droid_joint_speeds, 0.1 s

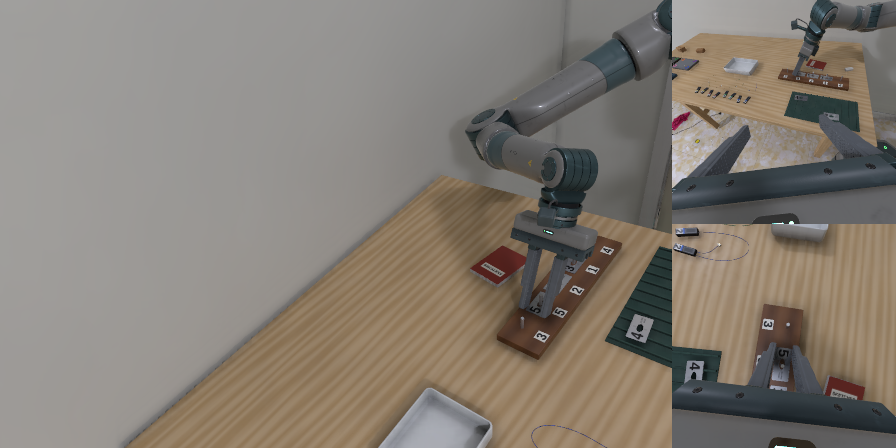R joints 51 51 -48 109 53 -94 -126, 652 -356 832, 35 -7 -93, -18 -98 0, 29. L joints 61 34 -36 103 -89 84 -18, 642 83 1035, 15 -74 -66, -97 -23 4, 128. Torso joints 642. Camera 1345 -186 1550, -62 -54 -57, -55 82 -18

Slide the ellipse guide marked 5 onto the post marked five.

[-0.01, 0.00, -0.01, -0.02, 0.00, 0.02, 0.00, 0.69, 0.00, 0.00, 0.00, -0.01, 0.00, 0.00, 0.00, 0.00, -0.001]
